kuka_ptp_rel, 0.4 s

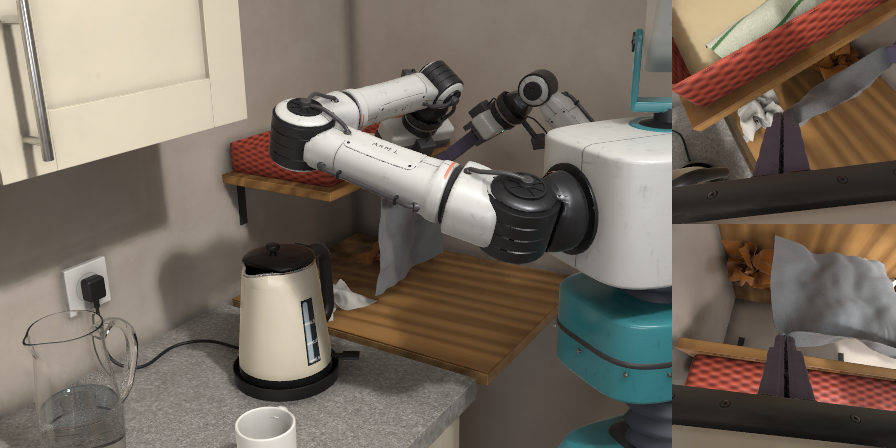R joints 61 -2 -27 82 32 -85 2, 661 38 262, 61 48 -64, -62 79 0, 2. L joints 112 45 -94 114 -109 86 78, 550 200 267, 61 10 -79, 16 -99 0, 2. Torso joints 405. Base. Camera -736 741 672, 90 -30 -33, -33 -94 -4

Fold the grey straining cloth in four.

R: PTP_REL {A1 -1.91, A2 -0.16, A3 -1.09, A4 -1.72, A5 -0.95, A6 1.95, A7 -0.35}
R: GRIP(3.7)
L: PTP_REL {A1 -1.32, A2 0.39, A3 -3.39, A4 0.43, A5 -2.17, A6 -2.62, A7 2.47}
L: GRIP(3.3)
SET_torso({t1 -1.2})
